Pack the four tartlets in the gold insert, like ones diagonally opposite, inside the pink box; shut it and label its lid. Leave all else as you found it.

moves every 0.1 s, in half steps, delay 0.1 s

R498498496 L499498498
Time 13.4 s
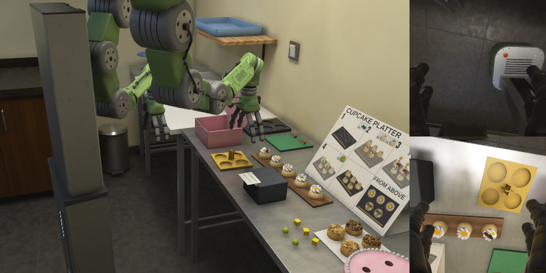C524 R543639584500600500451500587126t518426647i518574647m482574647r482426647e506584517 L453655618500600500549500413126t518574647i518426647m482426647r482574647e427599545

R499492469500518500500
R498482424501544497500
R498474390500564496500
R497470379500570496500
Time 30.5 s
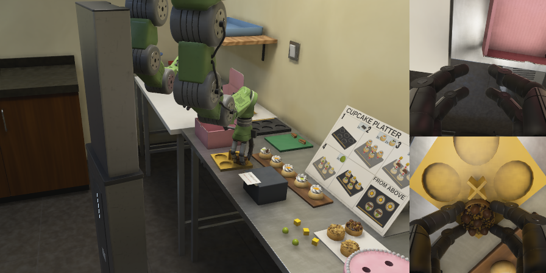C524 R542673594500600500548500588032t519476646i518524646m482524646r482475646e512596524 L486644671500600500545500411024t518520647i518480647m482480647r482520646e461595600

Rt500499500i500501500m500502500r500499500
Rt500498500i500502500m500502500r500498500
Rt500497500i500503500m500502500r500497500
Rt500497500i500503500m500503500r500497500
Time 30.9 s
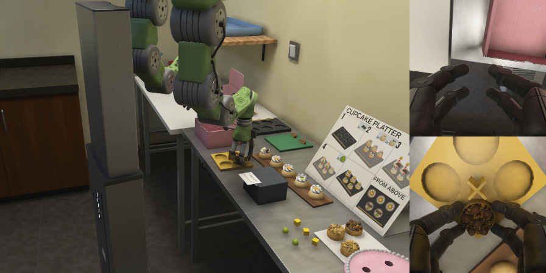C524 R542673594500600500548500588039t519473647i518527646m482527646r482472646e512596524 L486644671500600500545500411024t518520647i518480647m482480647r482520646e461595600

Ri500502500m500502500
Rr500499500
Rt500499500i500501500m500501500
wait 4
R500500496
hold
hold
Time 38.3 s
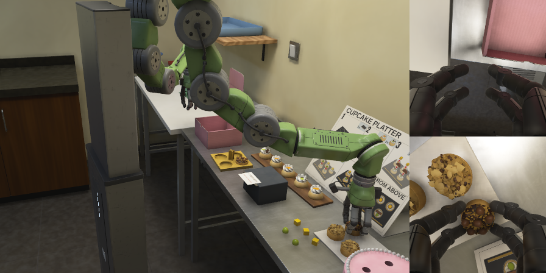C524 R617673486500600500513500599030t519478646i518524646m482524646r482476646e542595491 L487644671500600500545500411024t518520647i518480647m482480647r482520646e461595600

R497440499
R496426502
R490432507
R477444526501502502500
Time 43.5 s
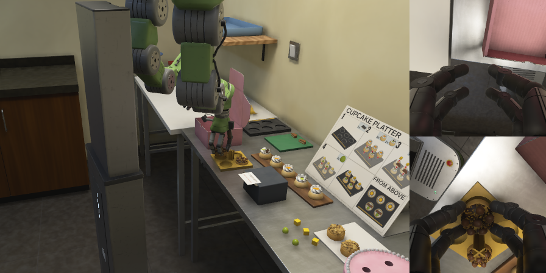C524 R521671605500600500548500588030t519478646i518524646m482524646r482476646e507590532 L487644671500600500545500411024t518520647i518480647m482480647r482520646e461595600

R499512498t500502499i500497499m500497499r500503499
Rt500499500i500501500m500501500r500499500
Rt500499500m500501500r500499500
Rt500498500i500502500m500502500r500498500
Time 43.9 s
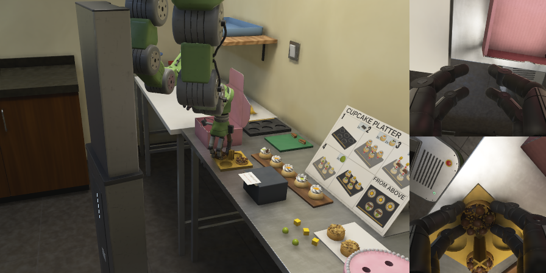C524 R521673606500600500548500588033t519476646i518525646m482526646r482474646e507590532 L486644671500600500545500411024t518520647i518480647m482480647r482520646e461595600

Rt500498500i500502500m500502500r500498500
Rt500497500i500503500m500503500r500497500
Rt500498500i500502500m500502500r500498500
Rt500498500m500501500r500499500
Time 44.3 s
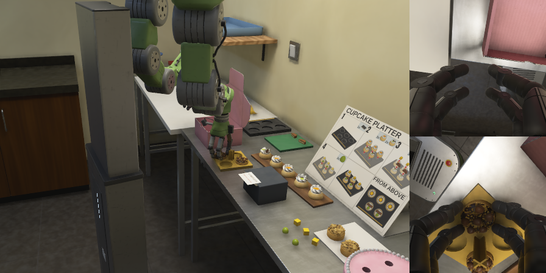C524 R521673605500600500548500588039t519473646i518528646m482529646r482471646e507590532 L486644671500600500545500411024t518520647i518480647m482480647r482520646e461595600

Rt500498500i500501500
hold
Rt499499500
hold
R501494497i500501501r500500501
R501470497
R500442496t500497500i500504500m500504500r500496500
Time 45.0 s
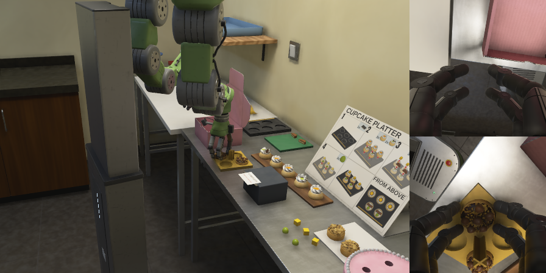C524 R521671605500600500548500588043t518471646i518529647m482529646r482471647e507590531 L487644671500600500545500411024t518520647i518480647m482480647r482520646e461595600

R501432493t500496500i500504500r500496500
R507438483500498500500
R525450457498486501500
R543464432498472501500
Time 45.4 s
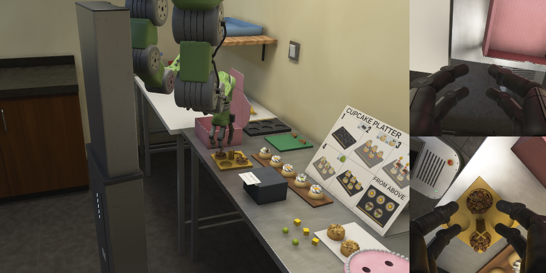C524 R523658602500600501545499589050t518467646i518533647m482533646r482467647e506587526 L486644671500600500545500411024t518520647i518480647m482480647r482520646e461595600

R555476412498464501500
R559480406500464500500
R560482403499464498500
R560484403497464499500
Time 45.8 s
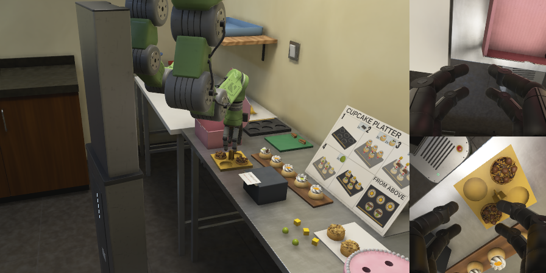C524 R535654584500600501521499598050t518467646i518533647m482533646r482467647e506589511 L487644671500600500545500411024t518520647i518480647m482480647r482520646e461595600

R560484405497462499500e492510446
R560486405497462499500e489510449
R561488402499464498500e487508455
R560488405499464498500e487506462 Le500498500
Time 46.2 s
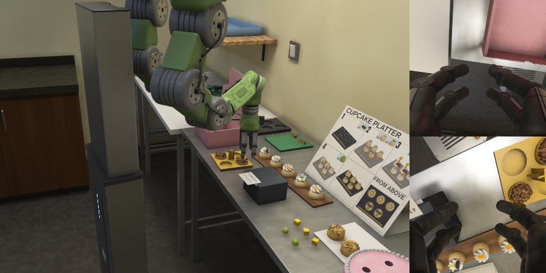C524 R549650562500600501492499600050t518467646i518533647m482533646r482467647e504590500 L486644672500600500545500411024t518520647i518480647m482480647r482520646e461595600

R561490402497464499500e487508471 Le500496500
R561494402497464499500
R561496402497464499500
R560498403499462498500
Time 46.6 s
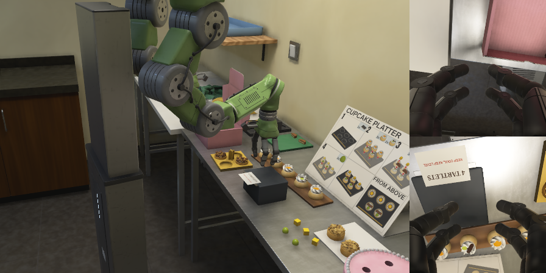C524 R560649546499600501470499596050t518467646i518533647m482533646r482467647e501592495 L487644671500600500545500411024t518520647i518480647m482480647r482520646e461595600

R560500403499462498500
R561504402499464498500
R561504402497464499500
R561508402497464499500
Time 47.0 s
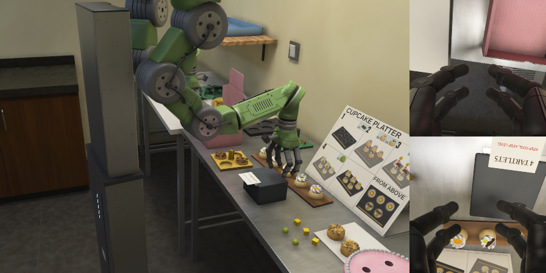C524 R572649526499600501447499585050t518467646i518533647m482533646r482467647e502594495 L487644671500600500545500411024t518520647i518480647m482480647r482520646e461595600

R560508405499464498500
R560512403499464498500
R560512403498462496500
R561512402496462497500
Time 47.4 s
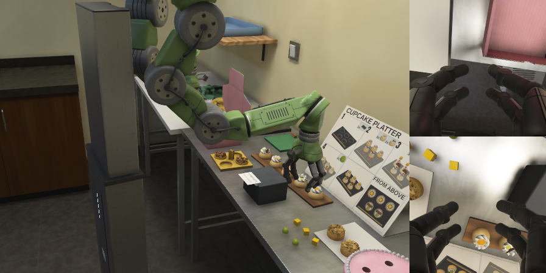C524 R585651507499600501427499568050t518467646i518533647m482533646r482467647e509596495 L487644671500600500545500411024t518520647i518480647m482480647r482520646e461595600

R561512402497464499500
R561514402499464498500
R560514405499464498500
R556512409498466496500
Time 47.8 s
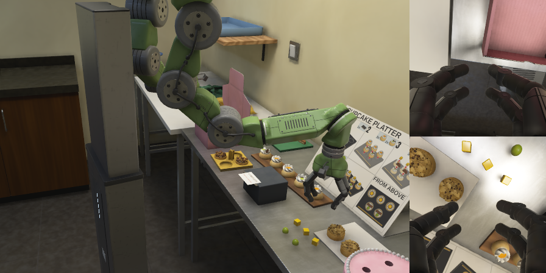C524 R599655485499600501411499545050t518467646i518533647m482533646r482467647e521597492 L487644671500600500545500411024t518520647i518480647m482480647r482520646e461595600

R536506440498478496500
R514502475
R500500496497498499500
hold
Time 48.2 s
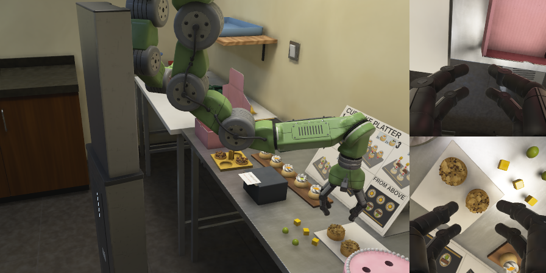C524 R602655480500600501408500539050t518467646i518533647m482533646r482467647e526597490 L487644671500600500545500411024t518520647i518480647m482480647r482520646e461595600

hold
hold
hold
R501532497
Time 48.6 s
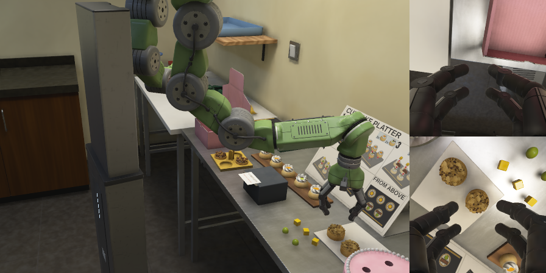C524 R602656480500600500408500539050t518467646i518533647m482533646r482467647e526597490 L487644671500600500545500411024t518520647i518480647m482480647r482520646e461595600

R499562498
R497568499
R500552500
R499544498
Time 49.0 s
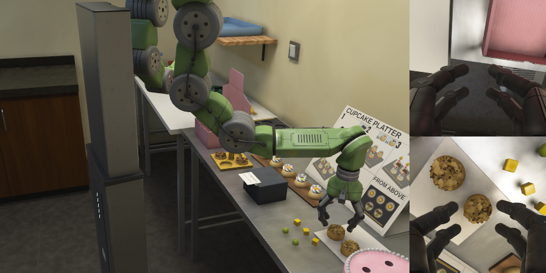C524 R602667480499600500408499539050t518467646i518533647m482533646r482467647e526600490 L487644671500600500545500411024t518520647i518480647m482480647r482520646e461595600

R497538499
R497524499
hold
hold
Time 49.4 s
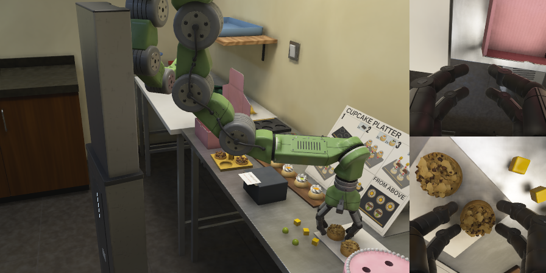C524 R602673480500600500408500539050t518467646i518533647m482533646r482467647e526601490 L487644671500600500545500411024t518520647i518480647m482480647r482520646e461595600

Rt500502500i500497500m500498500r500503500
Rt500504500i500495500m500496500r500505500
Rt500504500i500495500m500496500r500505500
Rt500504500i500495500m500496500r500505500
Rt500504500i500495500m500496500r500505500
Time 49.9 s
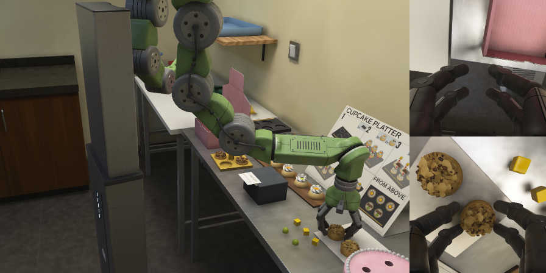C524 R602673480500600500408500539039t518472646i518527647m482529646r482473647e526601490 L487644671500600500545500411024t518520647i518480647m482480647r482520646e461595600

Rt500504500i500495500m500496500r500505500
Rt500504500i500495500m500496500r500505500
Rt500504500i500501500m500501500r500500499
Rt501500500i500498499m500499500r500503499
Rt500503499i500492498m500493498r500508498
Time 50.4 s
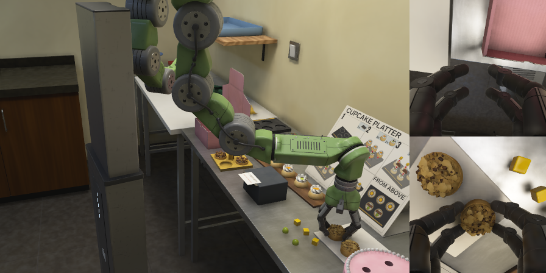C524 R602673480500600500408500539034t518476646i518526647m482528647r482474647e526601490 L487644671500600500545500411024t518520647i518480647m482480647r482520646e461595600

Rt500506498i500486496m500486497r500513497
Rt500507498m500488497
Rt500507498i500489497r500513496
hold
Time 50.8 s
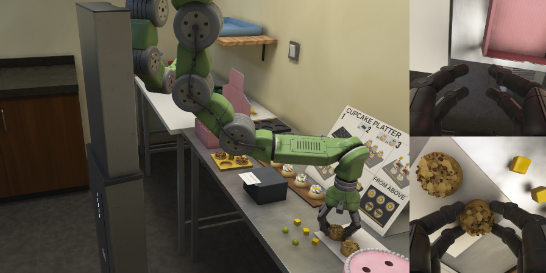C524 R602673480500600500408500539030t519476646i518523646m482525646r482476646e526601490 L487644671500600500545500411024t518520647i518480647m482480647r482520646e461595600

Rr500513496
Rt500507498i500489497
Rm500489497r500513496
hold
Ri500488497r500514496
hold
R498498501
hold
